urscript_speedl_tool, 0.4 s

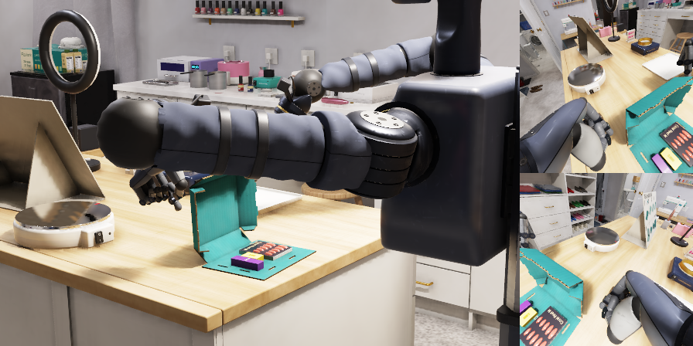R -16 412 1726, -7 91 -42, -93 9 36, 0, tips 21 44 80, 17 47 124, 6 43 74, -10 40 67, -22 39 60. L -159 412 1502, 35 91 23, 71 -9 -70, 0, tips 21 -44 80, 17 -48 125, 6 -44 74, -10 -40 66, -22 -39 60. Base. Camera 538, 0 23 97, 100 2 0

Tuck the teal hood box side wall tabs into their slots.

speedl(in_tool([0.033, 0.002, 0.007, 0.00, 0.00, 0.00]), a=5) # right
rq_move(255) # right
set_thumb([0.000, 0.000, 0.000]) # right
set_index([0.000, 0.000, 0.000]) # right
set_middle([0.000, 0.000, 0.000]) # right
set_ring([0.000, 0.000, 0.000]) # right
set_little([0.000, 0.000, 0.000]) # right
speedl(in_tool([0.032, -0.001, 0.005, 0.00, 0.00, 0.00]), a=5) # left
rq_move(255) # left
set_thumb([0.000, 0.000, 0.000]) # left
set_index([0.000, 0.000, 0.000]) # left
set_middle([0.000, 0.000, 0.000]) # left
set_ring([0.000, 0.000, 0.000]) # left
set_little([0.000, 0.000, 0.000]) # left
set_base([0.000, 0.000, 0.000])
